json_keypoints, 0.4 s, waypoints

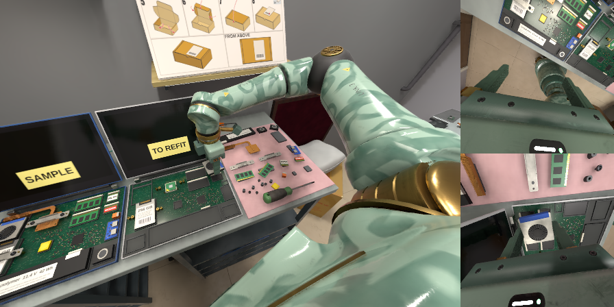R 464 -200 68, 0 0 -100, -99 14 0, 58. L 401 283 272, 0 0 -100, 0 -100 0, 110. Base. Head -36 46. Camera 150 -47 478, 56 -41 -72, -59 -81 0
{"right": {"points": [464.0, -199.5, 188.5, 502.9, -205.4, 68.6, 425.7, -194.6, 68.4]}, "left": {"points": [401.3, 283.3, 392.0, 401.4, 218.4, 271.9, 401.2, 348.4, 272.0]}, "base": [0.0, 0.0, 0.000], "head": [-0.627, 0.803]}

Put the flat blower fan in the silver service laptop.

{"right": {"points": [493.4, -100.4, 188.5, 522.5, -83.7, 68.5, 464.8, -117.2, 68.4]}, "left": {"points": [401.3, 283.6, 391.9, 401.4, 218.6, 271.9, 401.2, 348.6, 271.9]}, "head": [-0.624, 0.803]}
